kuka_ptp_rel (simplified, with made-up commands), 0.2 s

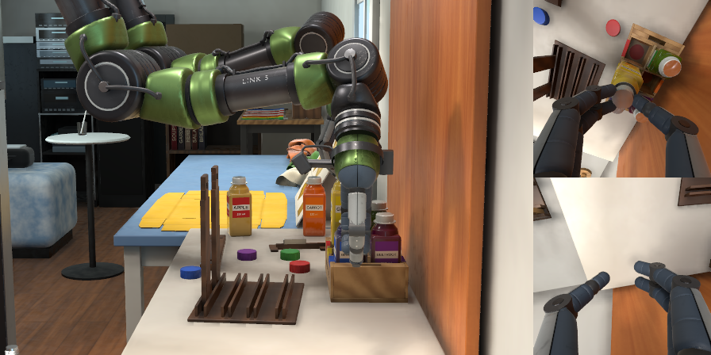R joints 13 19 80 -36 -92 -103, 568 -391 161, 1 7 -100, 7 100 7, 32, tips 0 -25 145, 12 24 147, -12 24 146. L joints -27 21 87 -23 -81 -139, 581 3 210, -9 -2 -100, 96 26 -9, 19, tips 0 21 144, 12 -16 146, -12 -14 146. Torso joints 771. Base. Camera 475 -1487 425, -2 99 -15, 100 2 0

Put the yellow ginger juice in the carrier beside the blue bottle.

R: GRIP(31.4)
L: PTP_REL {A1 -0.27, A2 0.28, A3 -0.42, A4 -0.12, A5 0.02, A6 0.30}
L: GRIP(3.6)
